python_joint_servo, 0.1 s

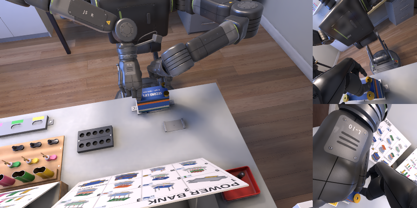R joints 145 20 -123 123 80 -63 106, 454 -53 112, 0 0 -100, 100 -6 0, 11, tips 16 29 124, 15 64 126, 7 45 63, -10 43 56, -22 42 51. L joints 111 23 -93 87 136 -97 -97, 414 52 115, 0 0 -100, 96 28 0, 10, tips 15 -29 124, 15 -64 126, 7 -45 63, -10 -43 56, -22 -41 51. Torso joints 173. Base. Camera 899 -52 669, -57 8 -82, 19 98 -3
right.servo_j([2.527, 0.350, -2.146, 2.149, 1.388, -1.100, 1.854])
right.gripper.move(0.011)
right.move_thumb(0.016, 0.029, 0.124)
right.move_index(0.015, 0.064, 0.126)
right.move_middle(0.007, 0.045, 0.063)
right.move_ring(-0.010, 0.043, 0.056)
right.move_little(-0.022, 0.042, 0.051)
left.servo_j([1.936, 0.393, -1.626, 1.516, 2.377, -1.690, -1.691])
left.gripper.move(0.010)
left.move_thumb(0.015, -0.029, 0.124)
left.move_index(0.015, -0.064, 0.126)
left.move_middle(0.007, -0.045, 0.063)
left.move_ring(-0.010, -0.043, 0.056)
left.move_little(-0.022, -0.041, 0.051)
torso.move(0.173)
base.move(0.000, 0.000, 0.000)

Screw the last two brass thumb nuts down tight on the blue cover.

right.servo_j([2.512, 0.485, -2.152, 2.173, 1.339, -0.916, 1.496])
right.gripper.move(0.016)
right.move_thumb(0.016, 0.026, 0.124)
right.move_index(0.015, 0.069, 0.126)
right.move_middle(0.007, 0.044, 0.065)
right.move_ring(-0.010, 0.042, 0.058)
right.move_little(-0.022, 0.041, 0.053)
left.servo_j([1.965, 0.497, -1.651, 1.607, 2.397, -1.490, -1.435])
left.gripper.move(0.015)
left.move_thumb(0.015, -0.026, 0.124)
left.move_index(0.015, -0.068, 0.126)
left.move_middle(0.007, -0.043, 0.066)
left.move_ring(-0.010, -0.041, 0.059)
left.move_little(-0.021, -0.039, 0.053)
